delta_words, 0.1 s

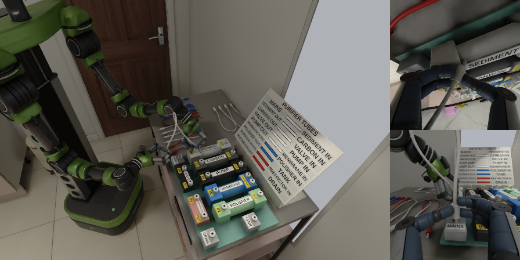R -112 784 667, 92 -2 40, 39 -9 -91, 4, tips 0 -9 124, 12 11 130, -12 12 131. L 8 825 714, 16 86 -49, 97 -22 -6, 8, tips 0 15 129, 12 -7 128, -12 -13 131. Base. Camera 1757, 1 70 72, 100 -1 0

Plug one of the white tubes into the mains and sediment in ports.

R right 0 tipaway 0 close 4t500519486i500481487m500480487 L left 1 down 1 open 2t500502500i500499500m500498500 B500500500
